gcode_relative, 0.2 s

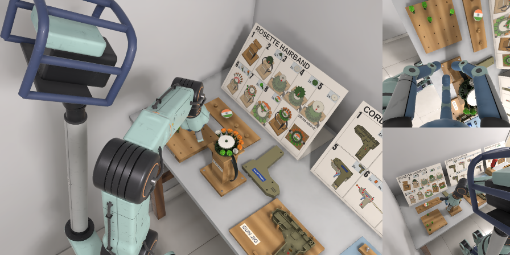R 322 208 995, 26 19 -95, 66 -75 3, 25, tips 0 -21 147, 18 10 146, -18 10 146. Base. Camera -145 -451 1959, 36 53 -76, 83 -56 0

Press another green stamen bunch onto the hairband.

G91 G1 X6.2 Y40.5 Z-20.8 A-3.3 B4.5 C-1.3 S26.4
